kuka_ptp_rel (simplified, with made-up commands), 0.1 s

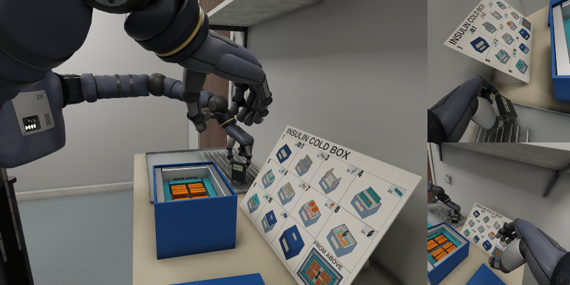R joints 93 35 -45 34 101 -89 -29, 685 -309 370, -5 47 -88, 78 57 26, 44, tips 15 17 124, 21 76 125, 4 76 125, -13 76 121, -27 79 109. L joints 94 37 -105 69 95 -42 4, 703 208 112, 1 0 -100, -88 47 -1, 29, tips 15 -16 124, 15 -76 125, 6 -44 69, -10 -40 61, -21 -40 56. Torso joints 711. Base. Camera 723 -671 435, -12 95 -27, 99 13 2

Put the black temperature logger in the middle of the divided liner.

R: GRIP(43.3)
L: PTP_REL {A1 2.21, A2 -1.92, A3 -0.74, A4 0.53, A5 -2.87, A6 -1.16, A7 6.32}
L: GRIP(14.1)
L: SET_middle({middle_x 0.0, middle_y 0.0, middle_z -1.2})
L: SET_little({little_x -0.9, little_y 0.0, little_z -0.5})
